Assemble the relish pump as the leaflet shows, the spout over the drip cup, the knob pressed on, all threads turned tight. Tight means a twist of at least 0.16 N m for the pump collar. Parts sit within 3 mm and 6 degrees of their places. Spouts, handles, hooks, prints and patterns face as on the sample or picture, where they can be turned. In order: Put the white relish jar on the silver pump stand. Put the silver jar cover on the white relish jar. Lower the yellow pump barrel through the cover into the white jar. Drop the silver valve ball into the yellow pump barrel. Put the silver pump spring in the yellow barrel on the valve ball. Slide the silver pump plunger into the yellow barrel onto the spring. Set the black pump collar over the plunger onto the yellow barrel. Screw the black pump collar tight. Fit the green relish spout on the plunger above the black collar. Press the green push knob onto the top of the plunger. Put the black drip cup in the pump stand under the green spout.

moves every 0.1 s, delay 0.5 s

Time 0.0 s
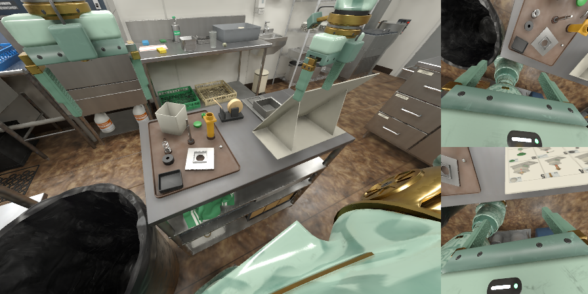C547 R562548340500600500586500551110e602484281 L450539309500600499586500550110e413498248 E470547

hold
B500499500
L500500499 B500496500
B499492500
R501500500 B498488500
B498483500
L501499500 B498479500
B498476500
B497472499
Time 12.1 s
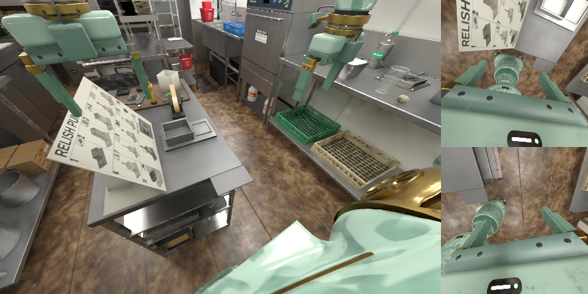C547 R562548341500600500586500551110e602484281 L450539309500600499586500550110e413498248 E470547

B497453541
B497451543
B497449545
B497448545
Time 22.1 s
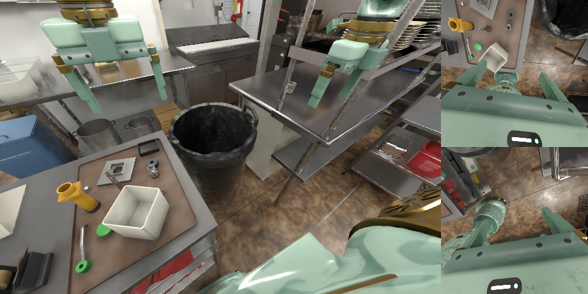C545 R581549328500600500593500536110e610484262 L465540316500600499594500535110e418499263 E480545

E590481
E554489
hold
hold
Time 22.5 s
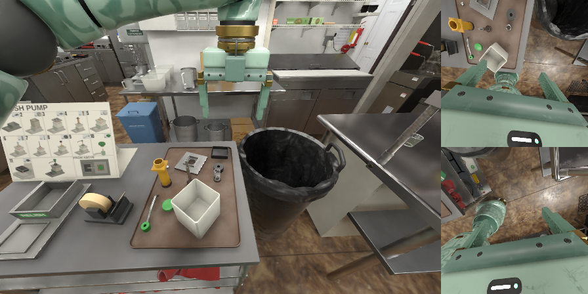C538 R624552265500600500598500478110e612488194 L521543320499600500597500477110e453502301 E513538

hold
hold
hold
hold
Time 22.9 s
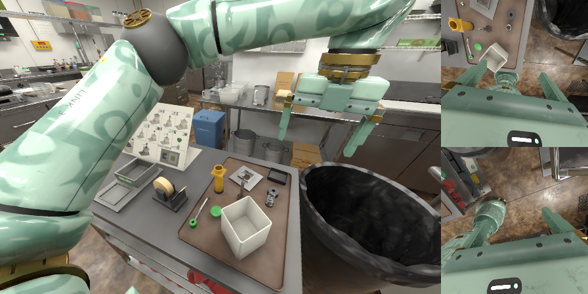C534 R631554225500600500586500449110e598489161 L550545308499600500586500448110e479503312 E531534

L494508498500502500500
L487519496500505500500
L479531495500509500500
L472538494500513500500
L468542494500516500500
L466543494500518500500
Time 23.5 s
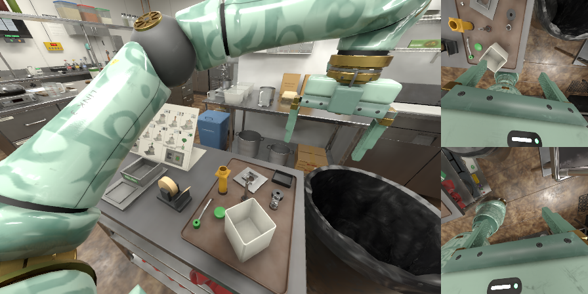C534 R631554224500600500586500448110e597489160 L550545308499600500585500448110e480503312 E531534

L465544494500518500500
L466544495500518500500e473538518
L469545495500517500500
L474544495500514500500
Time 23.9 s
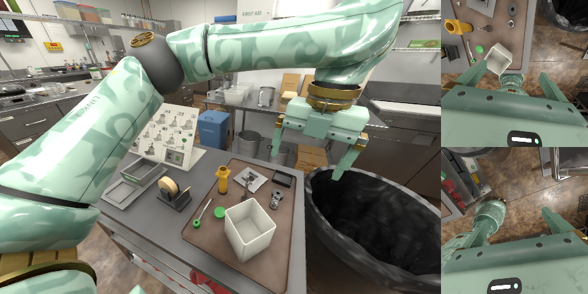C534 R631554224500600500586500448110e597489160 L541559306499600500576501435110e469513322 E531534

L482537496500510501500
L491527497500506501500
L497514499500503500500
L499504499
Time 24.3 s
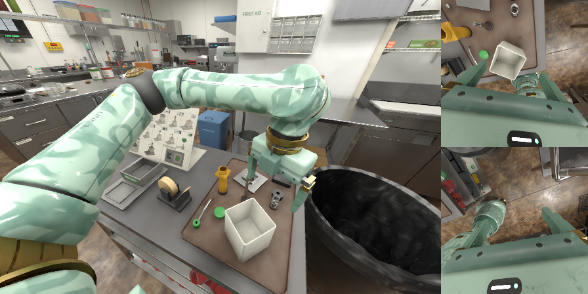C534 R631554224500600501586500448110e597489160 L528576304500600500559500419110e460524328 E531534

hold
hold
hold
L500512499
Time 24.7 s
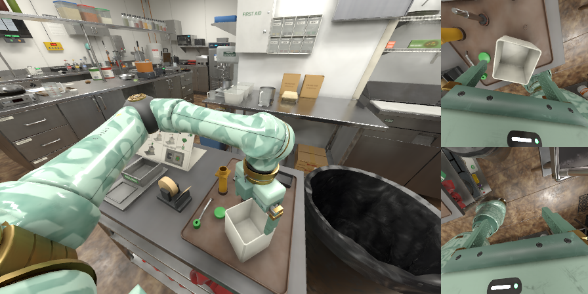C534 R631554224500600500586500448110e597489160 L520592302500600500545500411110e454537331 E531534

L500525498
L500528498
L500524500e500521501
L499514500500500500500
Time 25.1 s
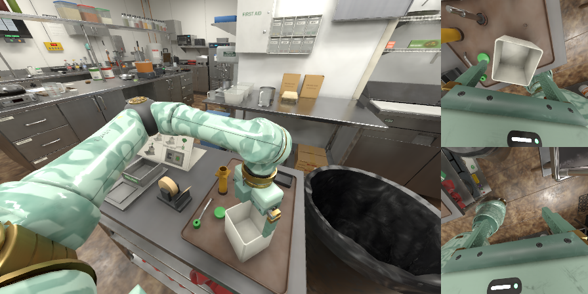C534 R631554224500600500586500448110e597489160 L520592302500600500545500411110e454537331 E531534

hold
hold
L500500499500500500487
hold
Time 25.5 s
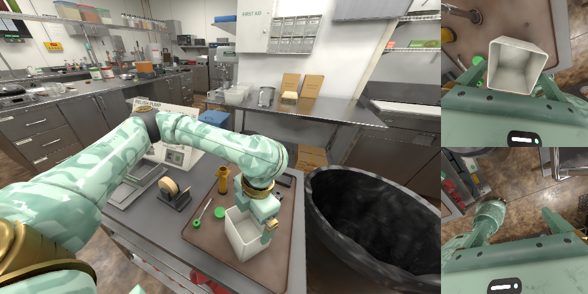C534 R631554224500600500586500448110e597489160 L520602301500600500545500411110e454542331 E531534

L500500500
hold
L500500500500500500495
hold
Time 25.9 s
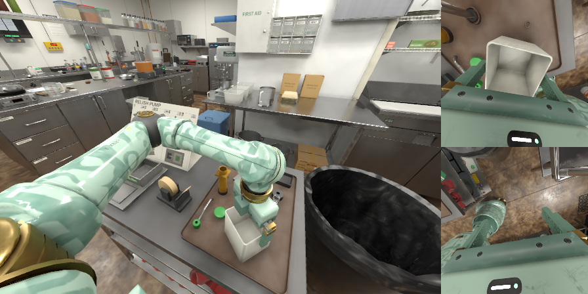C534 R631554224500600500586500448110e597489160 L520604301500600500545500411107e454546332 E531534

hold
L499491501
L497480503500502500500
L492468508500505500500
L485461513500507500500
L478457519500509500500
L473458522500511500500
L468459523500512500500
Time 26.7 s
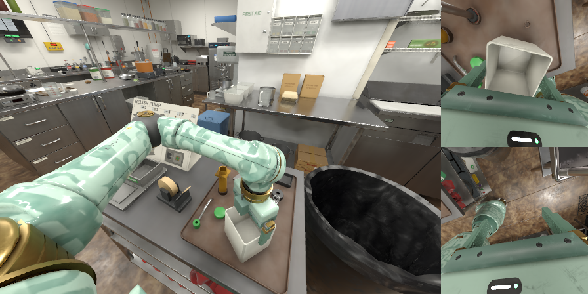C534 R631554224500600500586500448110e597489160 L520603301500600500545500411101e454545331 E531534

L464463524501513501500e460489493
L460468525501514501500
L458473527500514501500
L455478527500514501500
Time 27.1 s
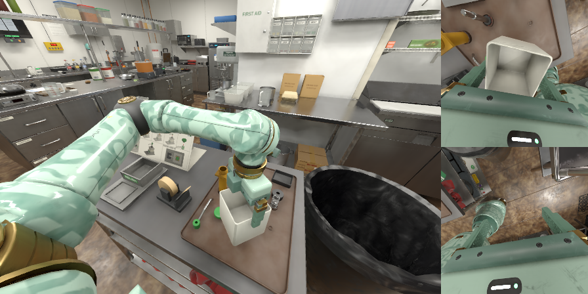C534 R631554224500600500586500448110e597489160 L514588307500600500536500407101e446536331 E531534

L453482527501515500500
L451487528501515500500
L451491528500514501500
L450496528500514501500
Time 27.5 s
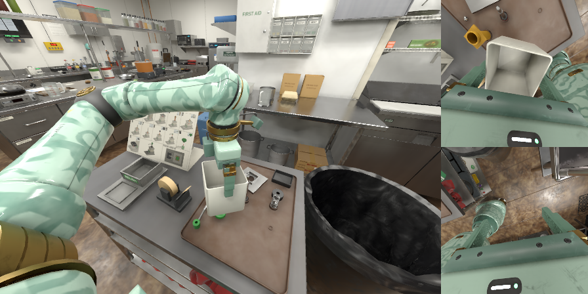C534 R631554224500600500586500448110e597489160 L500573317500600500518500402101e429530328 E531534

L450499529501514501500
L450503529501513501500
L450506529500513501500
L450510529500512500500
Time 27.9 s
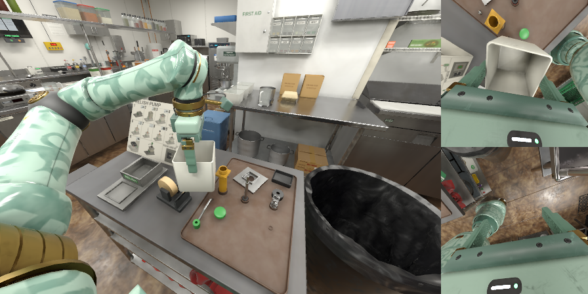C534 R631554224500600500586500448110e597489160 L478565329501600500494500400101e408533319 E531534

L451512528501511500500
L452514528501509501500
L452515528501507501500
L453518529500504501500
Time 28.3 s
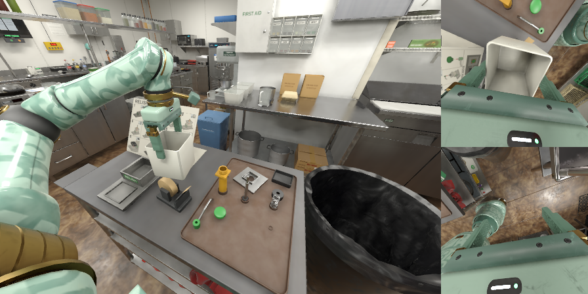C534 R631554224500600500586500448110e597489160 L458565341500600500474500403101e396538312 E531534

L454519528
L456521528
L459521526
L467518521501500501500
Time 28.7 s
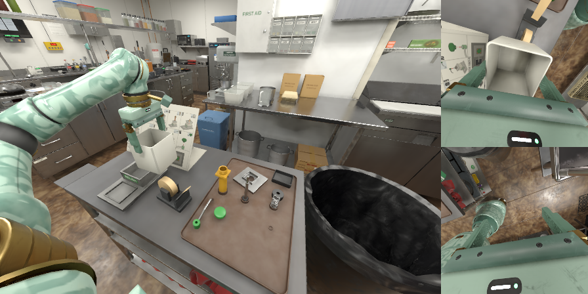C534 R631554224500600500586500448110e597489160 L438570353500600499460500408101e389542305 E531534

L477513514
L488507508
hold
L499500500
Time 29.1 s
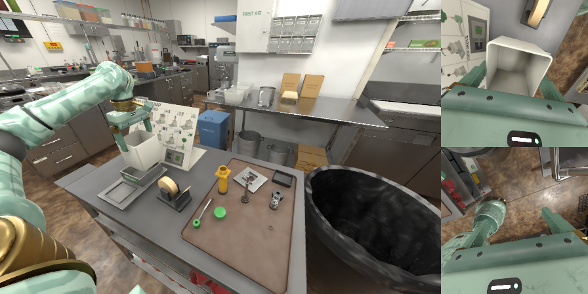C534 R631554224500600500586500448110e597489160 L420579364500600499458499409101e388543303 E531534

hold
hold
hold
L501506494
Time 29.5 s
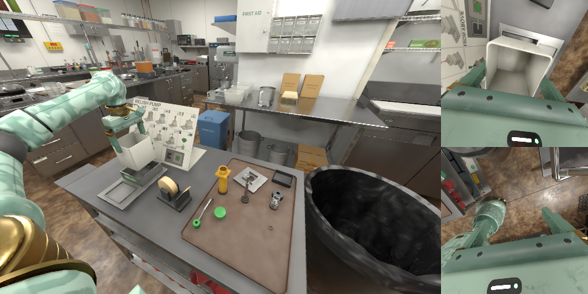C534 R631554224500600500586500448110e597489160 L412583369500600500458500409101e388544303 E531534

L503513490
L502519492
L501521497
L499524500
L499524500
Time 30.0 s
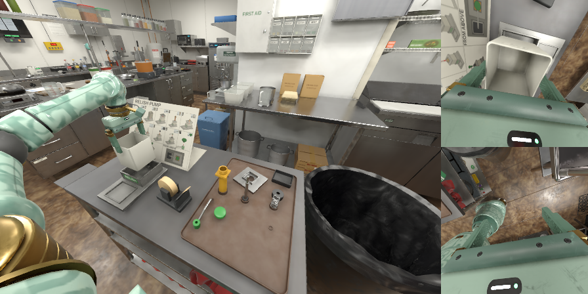C534 R631554224500600500586500448110e597489160 L412584369500600500458500409101e387544302 E531534

L500520499
L500516499
L500509499
L500503499500500500500
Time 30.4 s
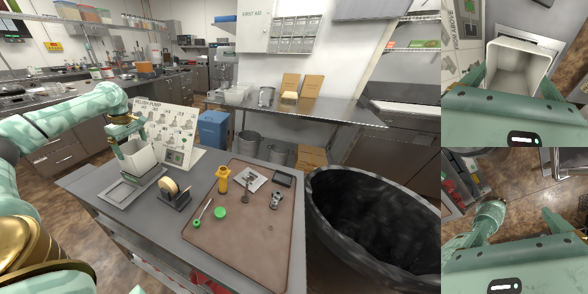C534 R631554224500600500586500448110e597489160 L413591367500600500458500409102e386544300 E531534

hold
hold
L500499500
hold
